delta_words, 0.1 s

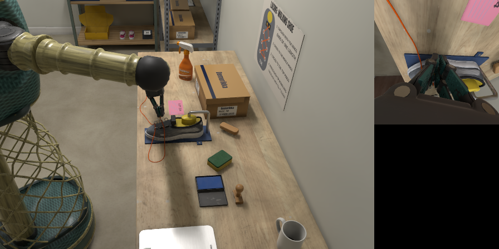R -93 959 1260, 26 88 -41, 96 -27 3, 4. Base. Camera 1032, 2 63 77, 100 -4 0

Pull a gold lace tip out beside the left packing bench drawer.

R left 7 up 15 away 45 tipaway 9 cw 8 tipleft 6 close 4 B500500500
